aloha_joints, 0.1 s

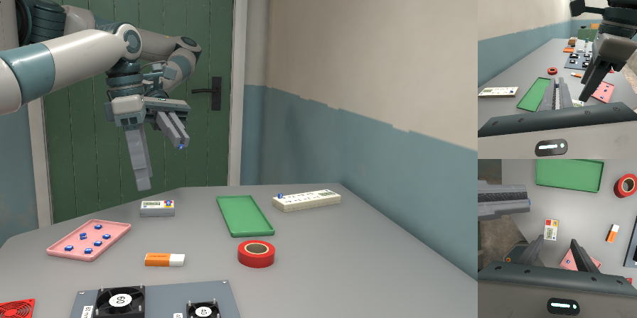R joints 71 8 -75 102 -114 99 50, 553 85 86, 13 10 -99, 62 -79 0, 70. L joints 71 68 -102 139 -16 -40 -84, 567 183 148, 79 -53 -31, -53 -84 11, 9. Torso joints 727. Camera 1075 -509 332, -45 86 -25, 88 47 4
[1.245, 1.183, -1.787, 2.423, -0.272, -0.695, -1.461, 0.07, 1.245, 0.147, -1.308, 1.786, -1.990, 1.729, 0.867, 0.55, 0.727]

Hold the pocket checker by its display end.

[1.037, 1.284, -1.668, 2.386, -0.721, -0.487, -1.246, 0.00, 1.208, 0.112, -1.344, 1.776, -2.035, 1.704, 0.893, 0.55, 0.727]
